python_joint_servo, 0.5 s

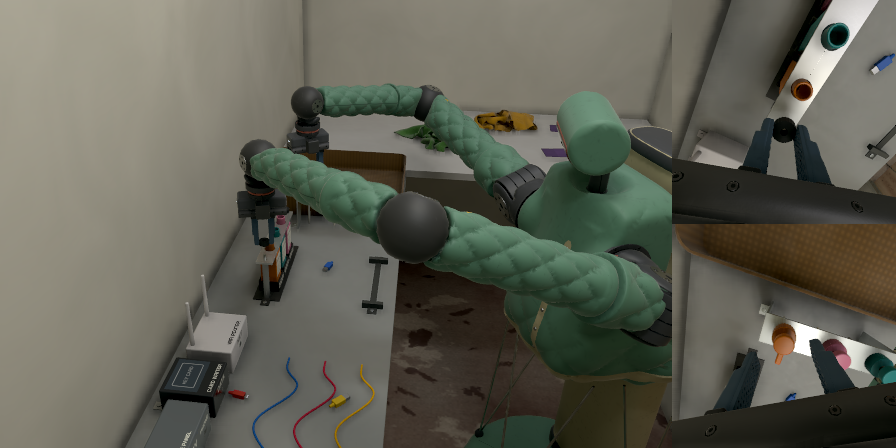R joints -21 97 38 115 103 -102 -69, 580 -570 179, 0 0 -100, -99 -16 0, 56. L joints 116 1 -106 78 -61 81 156, 757 -256 168, 0 0 -100, -99 11 0, 24. Torso joints 477. Camera 916 1032 948, -22 -84 -50, -97 25 0
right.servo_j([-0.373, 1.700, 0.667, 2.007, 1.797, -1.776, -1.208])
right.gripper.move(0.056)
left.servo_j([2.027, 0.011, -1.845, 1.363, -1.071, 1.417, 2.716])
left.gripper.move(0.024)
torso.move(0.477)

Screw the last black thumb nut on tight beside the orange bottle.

left.servo_j([2.027, 0.020, -1.853, 1.373, -1.071, 1.411, 2.744])
left.gripper.move(0.000)
